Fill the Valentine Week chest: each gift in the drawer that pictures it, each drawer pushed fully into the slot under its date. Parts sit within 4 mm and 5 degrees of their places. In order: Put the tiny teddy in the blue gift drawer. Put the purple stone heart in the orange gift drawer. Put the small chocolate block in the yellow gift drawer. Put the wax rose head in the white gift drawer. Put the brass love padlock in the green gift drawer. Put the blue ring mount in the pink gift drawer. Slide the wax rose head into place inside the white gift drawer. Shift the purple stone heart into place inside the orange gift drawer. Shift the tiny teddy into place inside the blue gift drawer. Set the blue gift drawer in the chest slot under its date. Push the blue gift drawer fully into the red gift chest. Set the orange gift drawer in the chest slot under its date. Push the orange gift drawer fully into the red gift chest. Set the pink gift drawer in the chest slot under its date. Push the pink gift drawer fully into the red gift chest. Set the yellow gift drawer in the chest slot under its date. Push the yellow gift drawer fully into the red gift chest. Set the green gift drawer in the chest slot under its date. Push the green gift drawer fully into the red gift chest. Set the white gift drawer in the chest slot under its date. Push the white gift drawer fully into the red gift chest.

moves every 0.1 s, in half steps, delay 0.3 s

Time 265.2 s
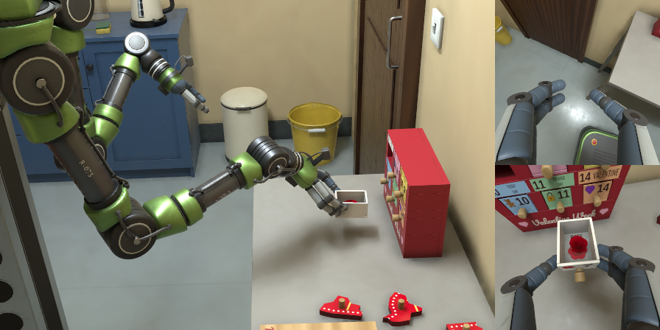C529 R540699567571570493490500400050t500467644i512534646m488534646e426672508 L453674656560576523536500407036t500527646i512474647m488474647e381676593

R554448574502492499500
R555468543
R547482519
hold
hold
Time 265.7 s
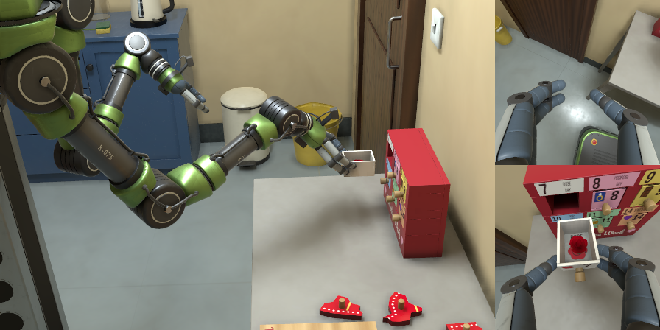C529 R549684589571570498497499400050t500467644i512534646m488534646e442662522 L453675656560576523536500407036t500527646i512474647m488474647e381676593

R503496498500500500500
hold
Rt500524493m500479495
hold
R501498497
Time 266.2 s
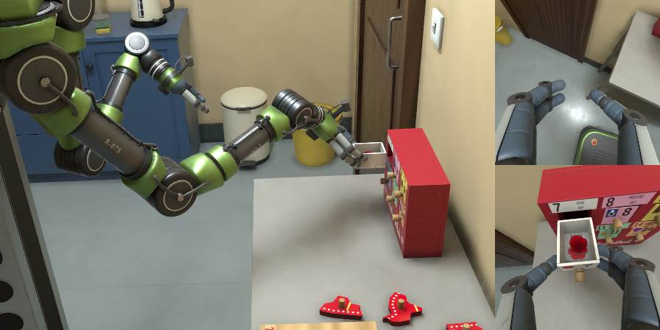C529 R554682590571570499498500400050t500467644i512534646m488534646e445660524 L453674656560576523536500407036t500527646i512474647m488474647e381676593

R509500499500502500500
R518500498501502497500
R523500499
R528498498501502497500
R532498498
R538498499
R544498497
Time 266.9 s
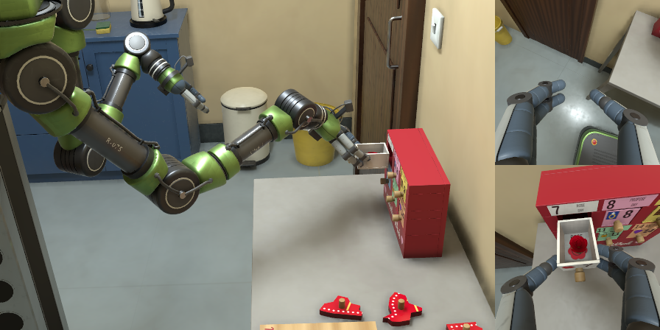C529 R556683590571570498497500400050t500467644i512534646m488534646e446659524 L453674656560576523536500407036t500527646i512474647m488474647e381676593

R547498498
R540498495
R529498497
hold
R508498497
